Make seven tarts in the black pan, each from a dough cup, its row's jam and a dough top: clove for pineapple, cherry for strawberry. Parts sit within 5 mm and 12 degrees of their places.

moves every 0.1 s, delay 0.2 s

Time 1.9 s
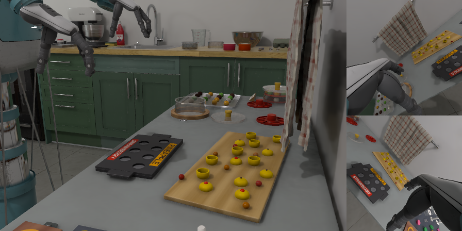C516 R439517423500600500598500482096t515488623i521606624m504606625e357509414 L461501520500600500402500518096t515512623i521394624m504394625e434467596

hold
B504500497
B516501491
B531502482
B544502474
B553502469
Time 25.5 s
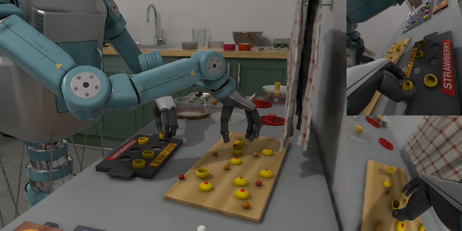C516 R540566449500600500594500534052t515513625i521580625m504580625e453529412 L490572473500600500450500587023t515475624i521435625m504438626e472547563

L500502500
hold
hold
hold
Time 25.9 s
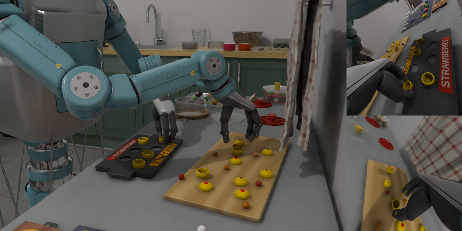C516 R540566449500600500594500534052t515513625i521580625m504580625e453529412 L490574473500600500450500587023t515475624i521435625m504438626e471547564

R500508500t500505500i500495500m500495500 Lt500498500m500501500
R500516500 Lt500501500i500501500m500501500
R500518500t500505500m500495500 Li500499500m500499500
R500514500t500504500i500496500m500495500 Lt500502500i500498500m500498500
R500510500t500504500i500496500m500495500 Lt500502500i500497500m500497500
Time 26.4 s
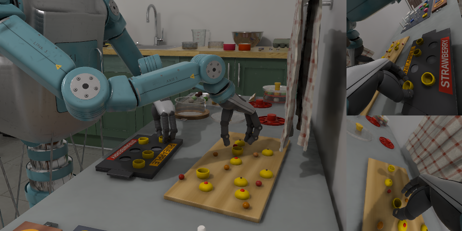C516 R540569449500600500594500534045t515517625i521577625m504576625e452529413 L490574473500600500450500587024t515475624i521435625m504437626e471547564

R500506500t500504500i500496500m500495500 Lt500503500i500496500m500497500
R500503500t500505500i500496500m500495500 L500497500t500508500i500491500m500488499
Rt500505500i500496500m500495500 L501492500t500511500i500488500m500485499
Rt500505499i500496500m500495500 L505485501t500508500i500490500
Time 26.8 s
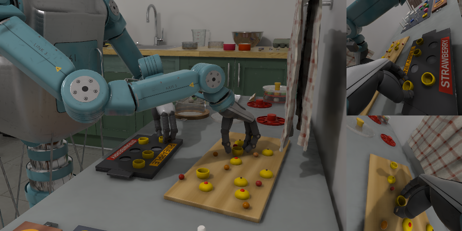C516 R540573449500600500594500534035t515521625i521572625m504571625e451531414 L490574473500600500450500587029t515478624i521433625m504435626e471547564

Rt500505499i500496500m500495500 L511480503t500503500
Rt500504500i500496500m500495500 L523483505500499500500
Rt500499500i500496500m500501500 L535489508
Rt500501500i501500500m500500499 L541495509500498500500
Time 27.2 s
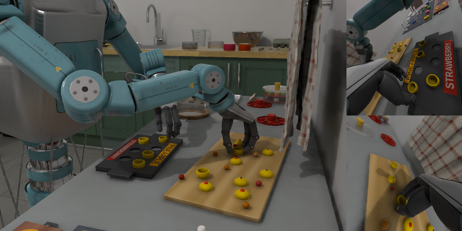C516 R540574449500600500594500534025t516526624i521568625m504565625e451531414 L492569474500600500450500587051t515487624i521421626m504420625e474546563

R500499500t500502499i500501500 L543498509
R500496500t500504499i500500499m500497500 L543499507500498500500
R499492500m500498500 L543500507
R493488500500499499500i500498500 L543500505
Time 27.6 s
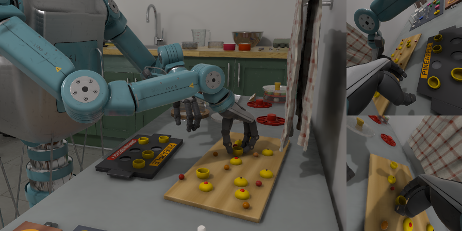C516 R540574449500600500594500534025t516526624i521567625m504565625e451531414 L508566477500600500448500586051t515486624i521420625m504420625e480541565

R484486501500498500500 L543500504500498499500
R472489503500496500500 L543500502
R462493505500495500500 L542500501500498500500
R454497506500495500500 L542500500
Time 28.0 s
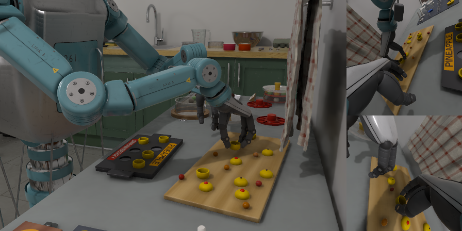C516 R537569449500600500594500535024t516527624i521567625m504564625e450532411 L526565480500600500447500585051t515486624i521420625m504420625e486537564

R449499506500495501500 L542500499500499499500
R447501506500495501500 L539500498500498499500
R447501506500495501500 L535500498
R447501507500495501500 L526500498
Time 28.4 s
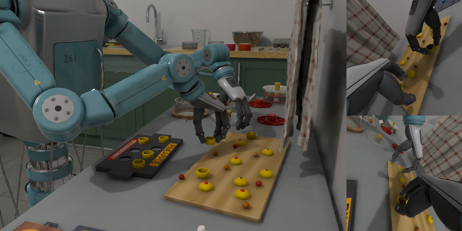C516 R519567452501600500591499542024t516527624i521566625m504564625e439539404 L544566480499600500445499584051t515486624i521420625m504420625e492532558

R447501507500495501500 L518500498500499499500
R446501507500494501500e469507484 L509500499
R447501506500494501500
R452503506500495501500 L500500500
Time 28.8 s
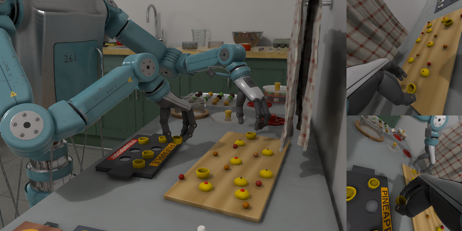C516 R497567454501600500588499548024t516527624i521566625m504564625e425545398 L555566479500600500444500583051t515486624i521420625m504420625e496529552

R458505505500495501500 L500500500
R468509504500496501500 L500500500
R479513503500497500500
R489513502
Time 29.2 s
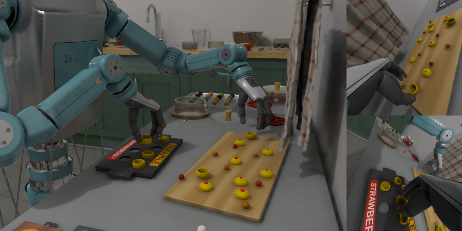C516 R477568456501600500584500555024t516527624i521566625m504564625e412547392 L556566479500600500443500582051t515486624i521420625m504420625e496529551

R496511500500499501500
R500508500
R500506500
hold
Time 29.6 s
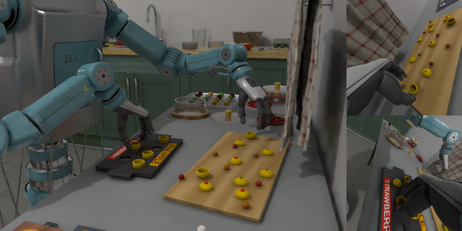C516 R471573457500600500582500557024t516527624i521566625m504564625e406548391 L556565479500600500443500582051t515486624i521420625m504420625e496529551

hold
hold
Rt500501500i500499500 L500508500t500493500i500505500m500505500
Rt500501500i500501500m500499500 L500516500
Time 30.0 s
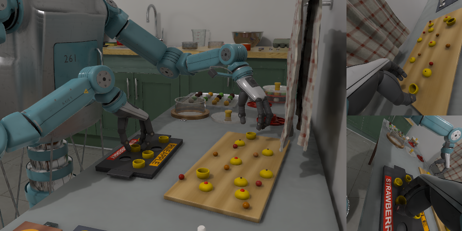C516 R471574457500600500582500557023t516527624i521566625m504564625e406548391 L556566479500600500443500582051t515486624i521420625m504420625e496529552

Rt500499500m500501500 L500518500i500505500m500505500
Rt500498500i500502500m500502500 L500515500t500496500i500505500m500505500
Rt500497500i500503500m500503500 L500510499t500496500i500505500m500505500
R501500500t500497500i500504500m500504500 L500507500i500505500m500505500
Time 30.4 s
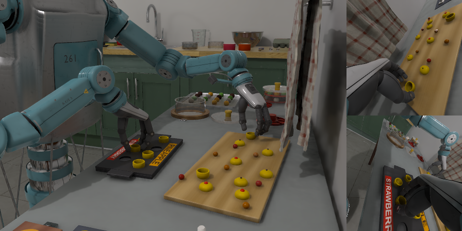C516 R471574457500600500582500557025t515526624i521567625m504565625e405548391 L556571479500600500443500582040t515480624i521426626m504425625e495530551

R501497500t500492500i500511500m500511500 Lt500496500i500506500m500505500
R501492499t500490500i500515500m500513500 Lt500496500i500506500m500505500
R503484497500501499500t500492500i500509500 Lt500496500i500506500m500505500
R508479492500502500500 Lt500496500i500506500m500505500
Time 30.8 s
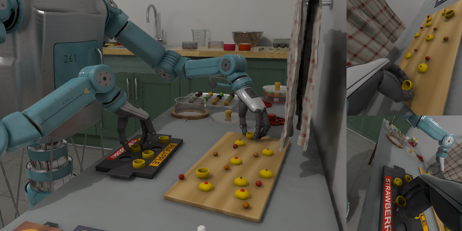C516 R471574457500600500582500557038t515520624i521574625m504572625e406548391 L556574479500600500443500582029t515476624i521432626m504431625e494531551

R518483483500504500500i500499500 Lt500501500i500501500m500505500
R527489475500505500500 Lm500502500
R531495470500505500500 Lt500496499i500503499m500500499
R532498469500505500500 L500499500t500494499i500504499
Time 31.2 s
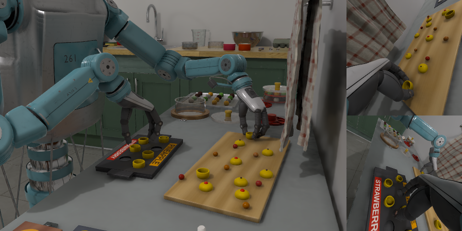C516 R476567452500600500584500554051t515514624i521580625m504580625e410546390 L556574479500600500443500582025t515476625i521436626m504436626e494531551

R532500469500505500500 L500496500
R532500470500505500500 L499492499t500496499
R532500470500505499500 L492487498
R532500469500505499500 L483486496
